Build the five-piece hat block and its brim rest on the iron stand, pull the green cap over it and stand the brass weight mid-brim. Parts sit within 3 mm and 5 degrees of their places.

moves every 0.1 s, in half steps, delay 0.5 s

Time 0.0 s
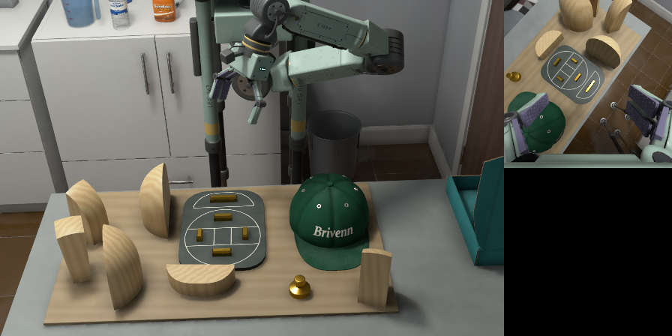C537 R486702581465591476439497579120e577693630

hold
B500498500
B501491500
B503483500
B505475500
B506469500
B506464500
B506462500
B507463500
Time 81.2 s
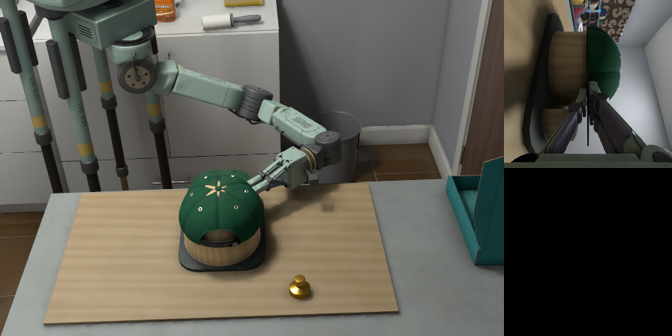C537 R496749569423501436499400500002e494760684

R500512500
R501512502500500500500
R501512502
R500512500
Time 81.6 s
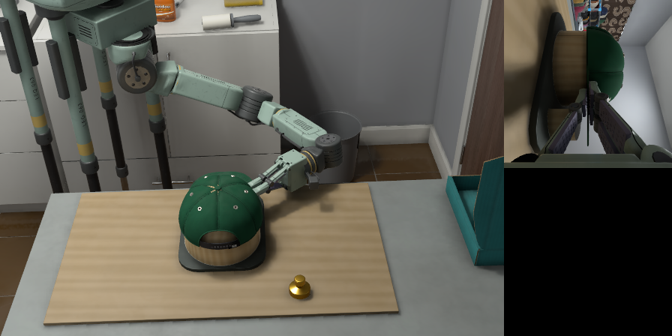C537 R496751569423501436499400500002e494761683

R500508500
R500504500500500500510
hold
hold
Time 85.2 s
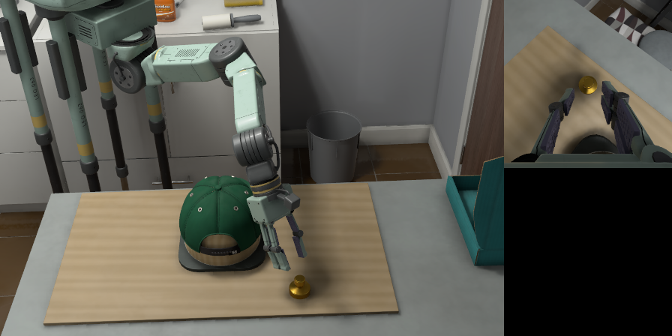C537 R516748510531587462425498434046e484694623

hold
hold
hold
R500502500
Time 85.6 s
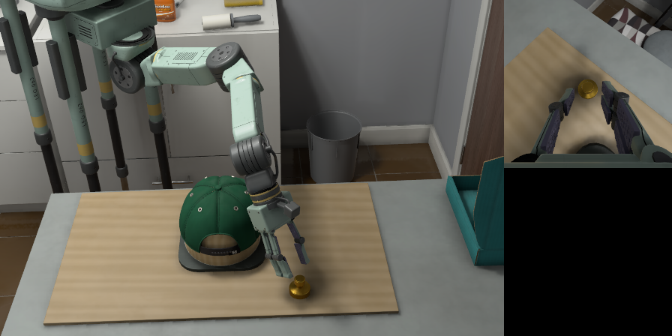C537 R517751509533587463425500434046e483695620

hold
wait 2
R507516492
R513532485498500501500
R514540484
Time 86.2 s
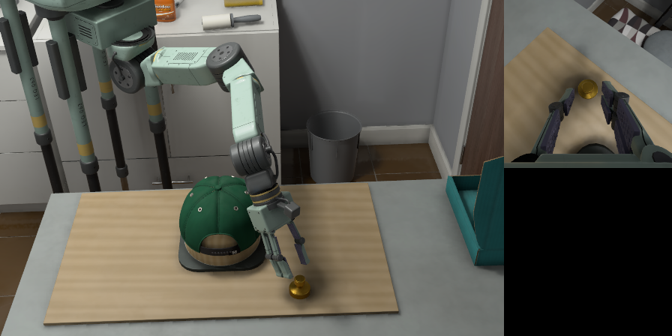C537 R517751508533587463425500434046e483695621

R514532487
R507516492
hold
R500500500
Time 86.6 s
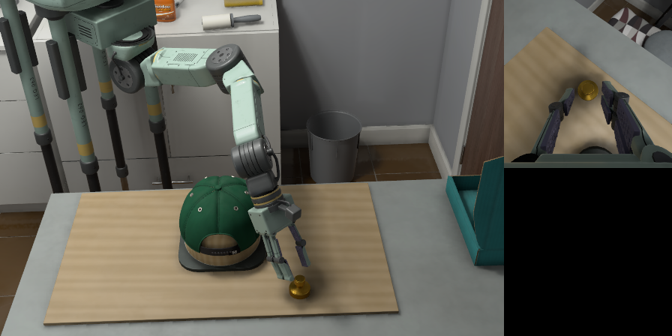C537 R518754507533587463425500434046e482698619

R500500500500500500460
R500500500500500500460
R500500500500500500460
R500500500500500500461
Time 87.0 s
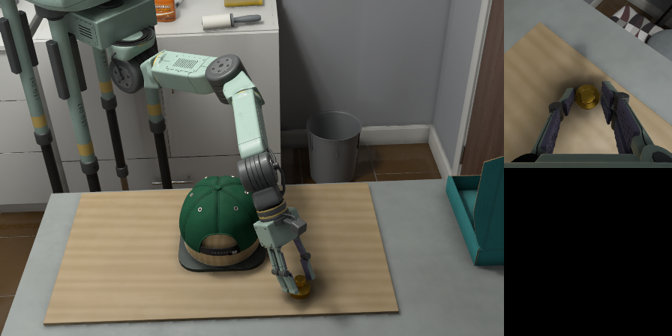C537 R520759505533587462425499434046e482701617

hold
hold
hold
hold
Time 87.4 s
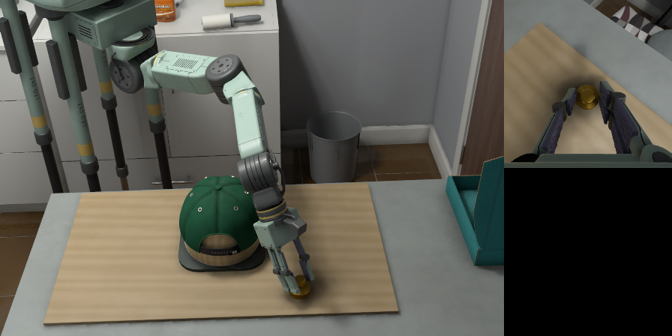C537 R520759505533587462425500434035e482701617

hold
hold
R500484504
R500466513
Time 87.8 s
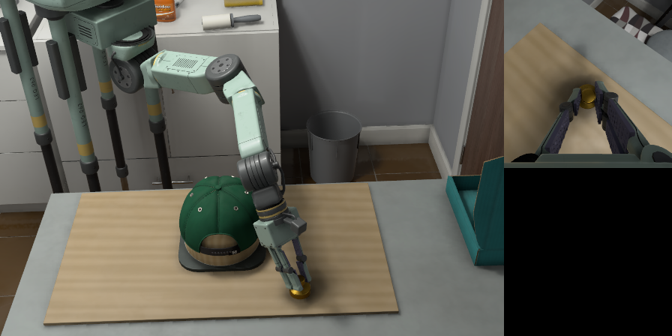C537 R520758505533587462425499434023e482701617

R498444537499504498500
R495434563500510500500
R497438589500512500500
R491448605501514502500e551480618
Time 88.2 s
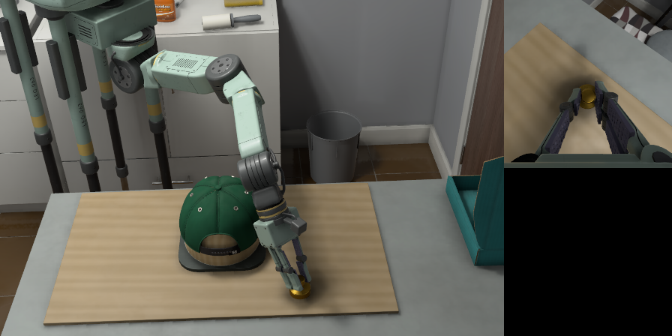C537 R520758505532587462425499434022e482701617

R485452614501516502500e553502630
R481452612501518502500e542514622
R469452609500518500500e527502618
R460450604500518500500e512488610
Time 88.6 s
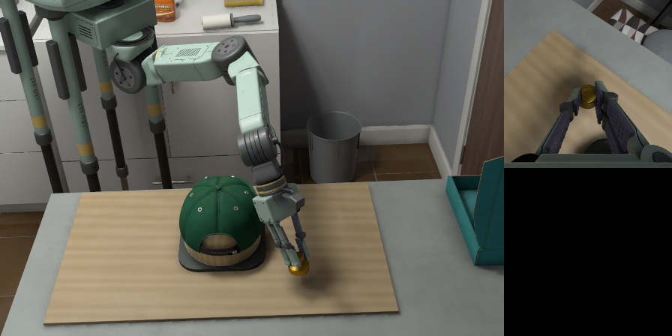C537 R519747515532586461422500437022e486694626

R447450600501518502500e509502600
R437452594501518502500e506512589
R427454587503518501500e498502581
R418452583503518501500
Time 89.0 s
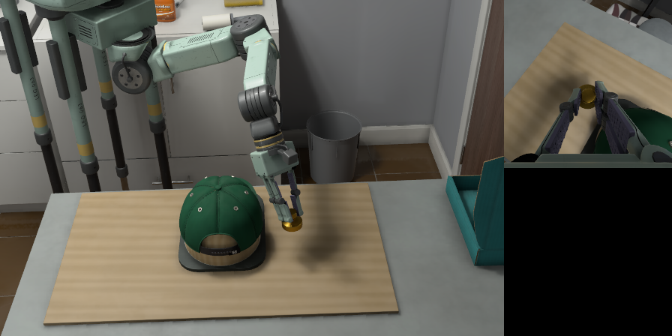C537 R516737539527586457415500447022e496691652

R413456572501516502500
R408464567501516502500
R419492553501514502500
R432522542500512500500
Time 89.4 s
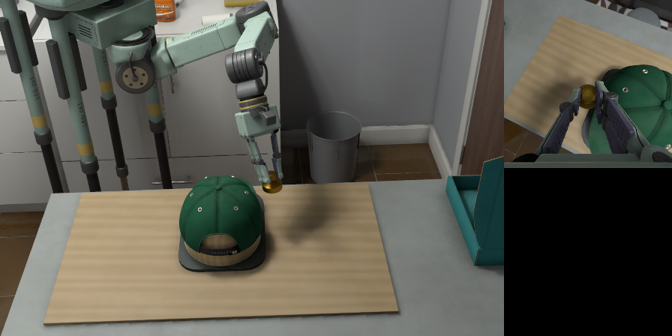C537 R504727560521586454409500458022e498691674

R451550531500508500500
R469564519501506502500
R483574511
R492572506
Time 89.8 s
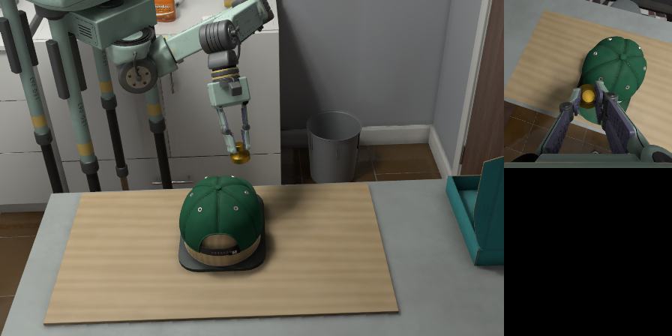C537 R486719575516586452405500469022e495689688

R497556504
R498536501
R498518501
R500506500
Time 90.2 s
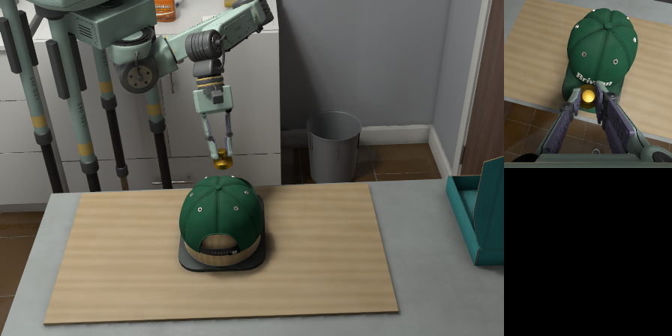C537 R477730581513587452403500474022e495693695

hold
hold
hold
hold
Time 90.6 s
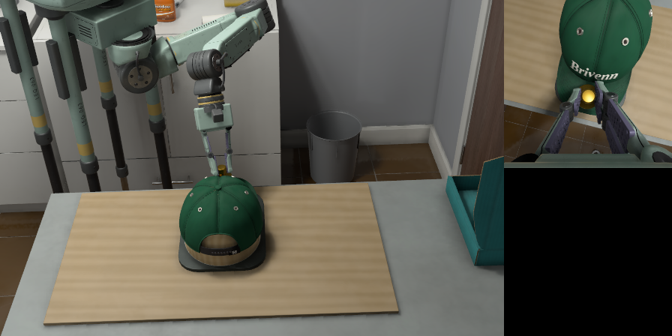C537 R476742581512587452403499474022e496698696

R498496501
hold
R500496500
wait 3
R499500503
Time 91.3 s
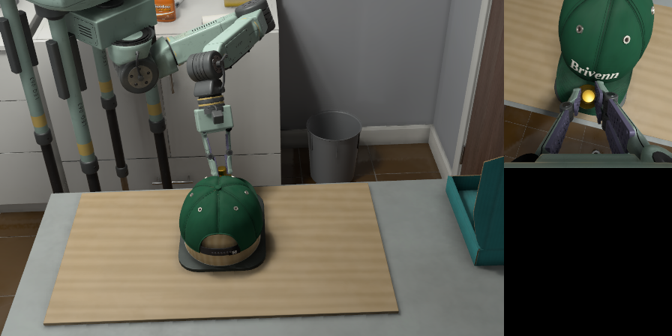C537 R476742581512587452403500474022e497698696

R499506503498500501500
R499510503
R499510503498500501500
R499508503
R499510503
R500508500
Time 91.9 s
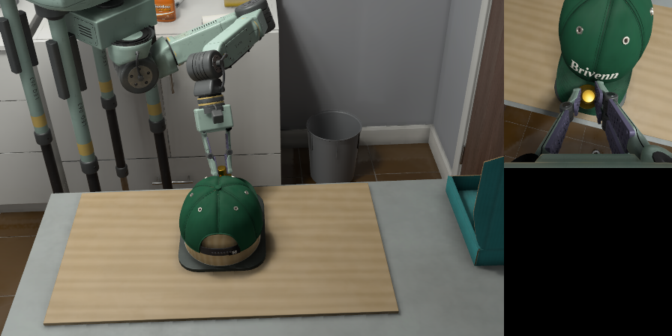C537 R476742581512587452403500474022e497699697

R500504500
R500502500500500500515
hold
hold
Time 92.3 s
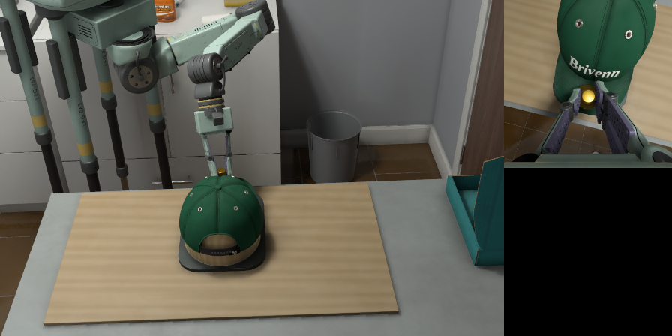C537 R476744582512586451403499474022e497700697

hold
hold
hold
hold
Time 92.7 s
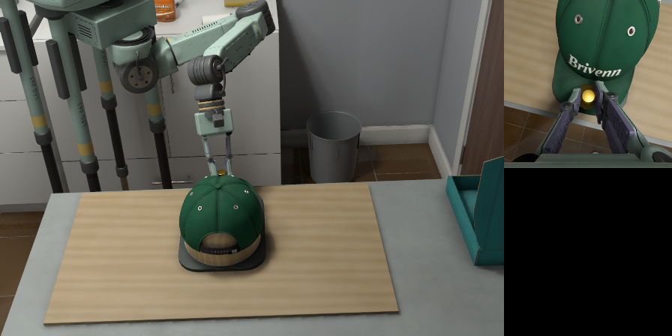C537 R476745582512586451403499474023e497700697

hold
R497484508
R495464518500500500532
R494438529
R493420535
R492414533
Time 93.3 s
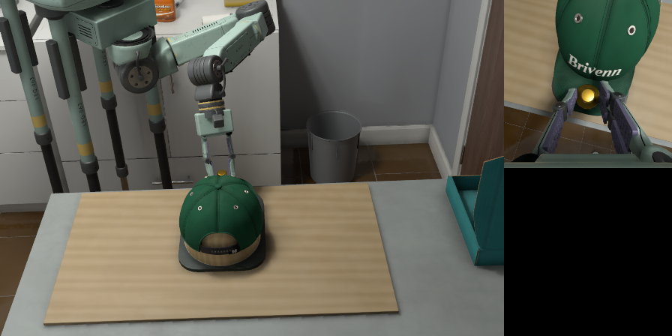C537 R476745582512586451403499474037e497701697

R493418530500500500500
R494436523e490486512
R496456515
R498480505
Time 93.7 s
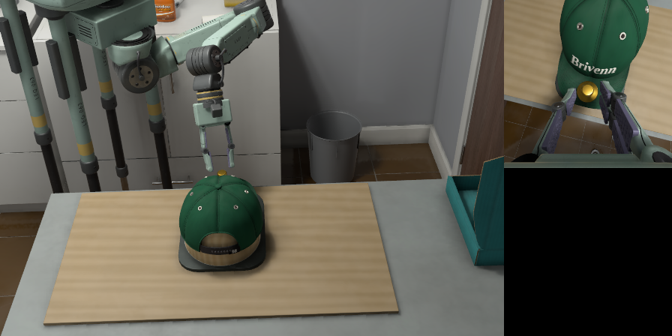C537 R475738585512586451403499474043e495698701

hold
R500500500
hold
hold
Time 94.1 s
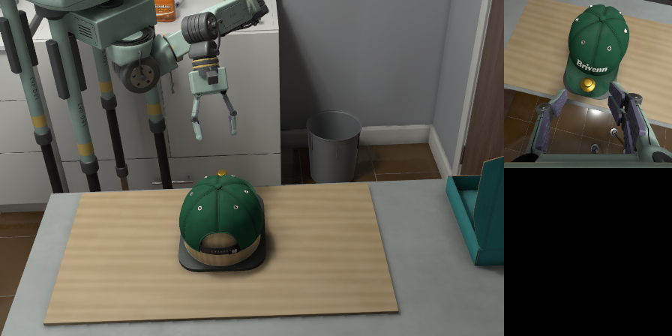C537 R473721592512586450403499474069e491693705

hold
hold
hold
hold
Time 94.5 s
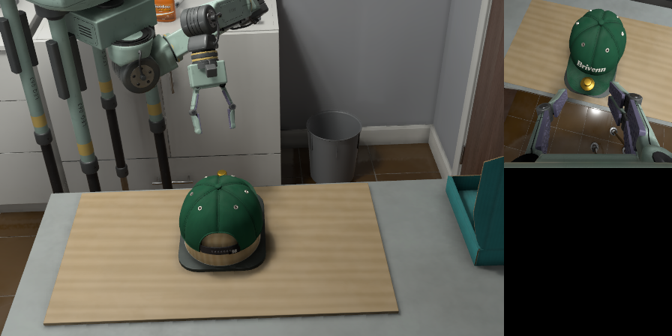C537 R473719593512586451403499474069e491692706

hold
hold
hold
hold
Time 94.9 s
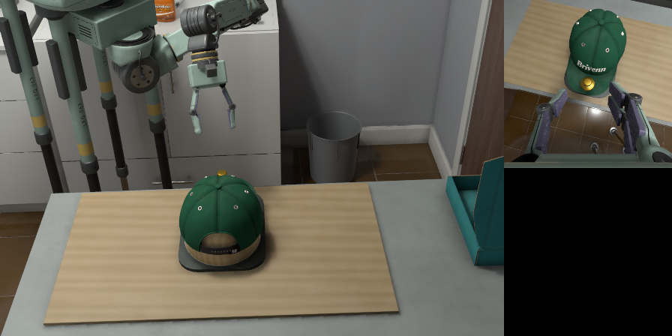C537 R473718593512586451403499474069e491692706

hold
hold
hold
hold
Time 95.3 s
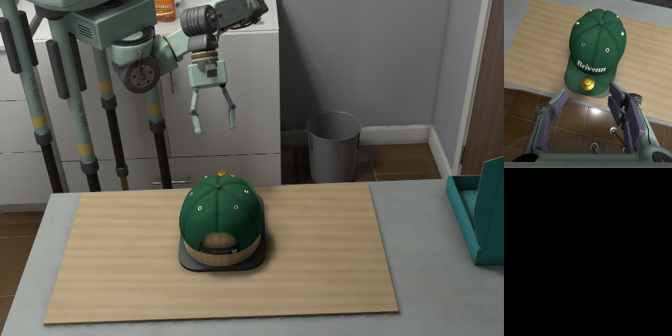C537 R473718593512586451403499474069e491692706

done
